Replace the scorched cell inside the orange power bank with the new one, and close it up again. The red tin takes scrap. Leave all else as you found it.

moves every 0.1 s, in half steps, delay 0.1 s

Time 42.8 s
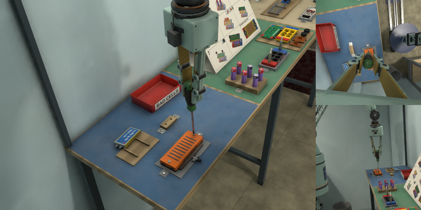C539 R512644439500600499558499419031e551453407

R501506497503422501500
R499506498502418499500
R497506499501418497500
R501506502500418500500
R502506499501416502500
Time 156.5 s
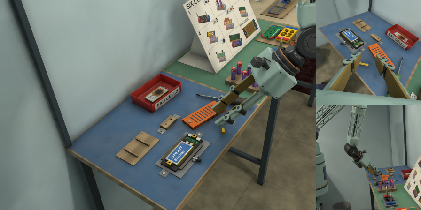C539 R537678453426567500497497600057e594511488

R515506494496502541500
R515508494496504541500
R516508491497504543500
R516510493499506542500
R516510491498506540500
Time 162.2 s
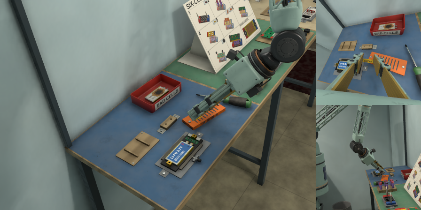C539 R517676455434575511557540571040e560495466

R474498505488532483500
R474498505489534485500
R472496506488534488500
R472498506486534489500
R475500507487536490500
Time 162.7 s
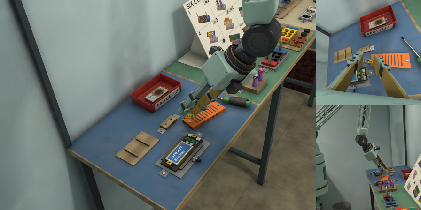C539 R510675457449584518580540545040e546486449

R476498506490536493500
R476498506490536493500
R476498506489536496500
R476498504489536496500
R479500503490536498500
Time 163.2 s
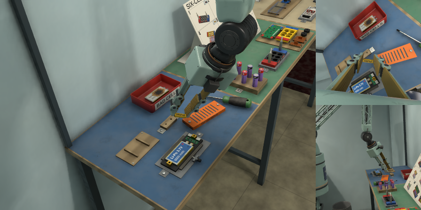C539 R503675458460589523592538510040e537481437

R479500503490536498500
R480498504488536499500
R478498505488536499500
R474498505488532499500
R467500506488528497500
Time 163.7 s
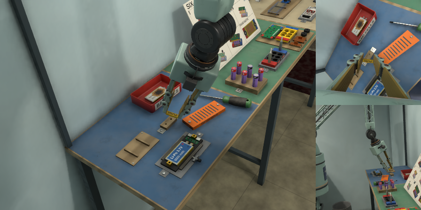C539 R497674459470592525590536475040e532479429

R465498509489520494500
R462498508488510492500
R465498509489502490500
R467500510488500488500
R468500507488498488500
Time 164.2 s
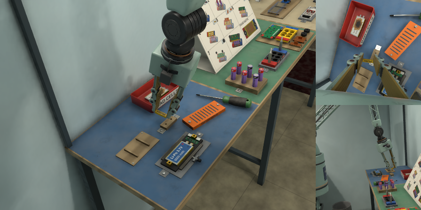C539 R488674461481597517588525460040e529479426

R470500507488498488500
R470500507488498488500
R470504507488500488500
R452514510488506492500
R434520514489514494500
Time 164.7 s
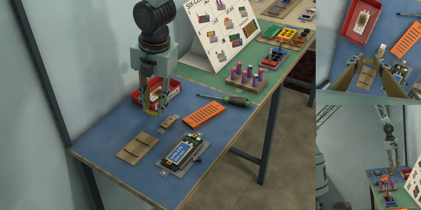C539 R479675463493600505590509458040e524485427

R450526511488522497500
R478526505488528499500
R496526502493524503500
R500526500495516502500
R503518501
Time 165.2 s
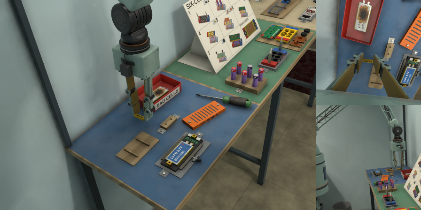C539 R471682465496600496580501440040e519495432

hold
R500498500
hold
hold
R500508500
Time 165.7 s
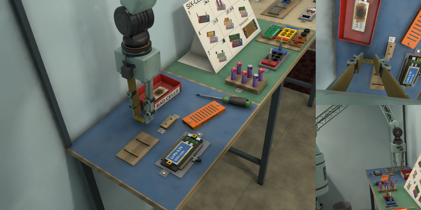C539 R471683465496600495579500439040e519495432

R501516502
R501516502
R500510500
R500506500
hold
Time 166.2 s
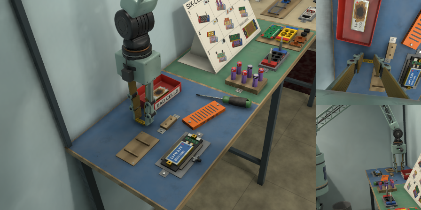C539 R471686465496600495579500439040e518498434

hold
R500500500499500498516
hold
hold
hold
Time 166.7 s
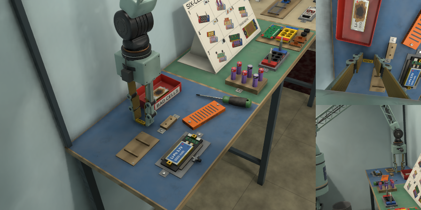C539 R471686465497600495579499439056e517498434

hold
hold
hold
hold
hold
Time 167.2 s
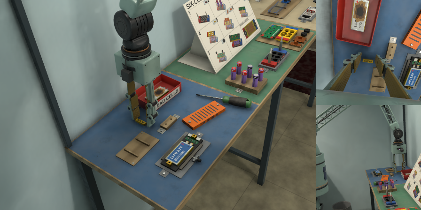C539 R471686465497600495579499439056e517498434

R500482500
R500464500503498501500
R497466499507484501500
R496484500511472500500
R496494500513466499500
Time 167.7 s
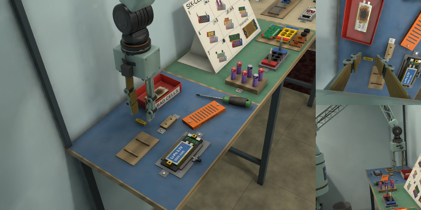C539 R470680465496600499585503448056e519493430

R497490499513466501500
R497486499516470506500
R499484498516474511500
R504478498515484513500
R504478498513496519500
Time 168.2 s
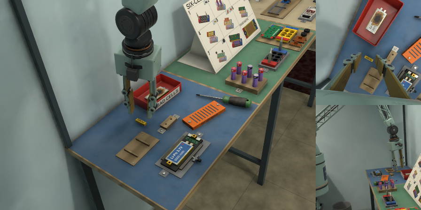C539 R470677465489599511595514472056e521487425

R504480498512500521500
R506482499511500519500
R504484500511502519500
R504484498511502519500
R505484498511496519500
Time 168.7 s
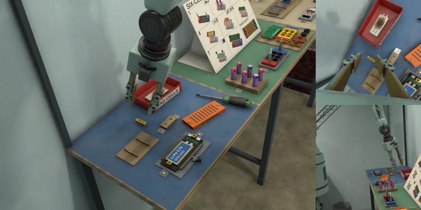C539 R471671465470593522590535474056e526481423

R504486500512488517500
R503484503512478512500
R503486507513470510500
R503492507511466506500
R503502507511464504500
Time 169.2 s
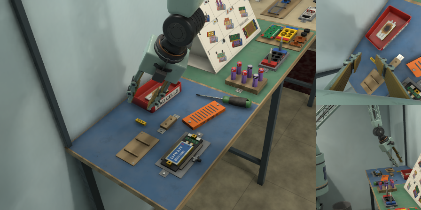C539 R473668466456586524589546499056e530480428

R501506506511464504500
R500508504511464504500
R499508503511464504500
R497506503509464505500
R497504503510464507500
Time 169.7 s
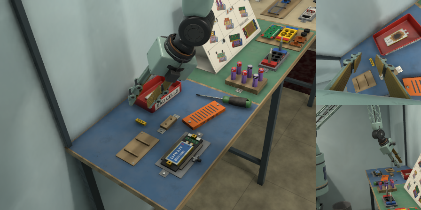C539 R472670467446583516582547533056e534484437

R499502503510464507500
R500504500510464509500
R500506500509462509500
R500506500509464509500
R498504501509464509500
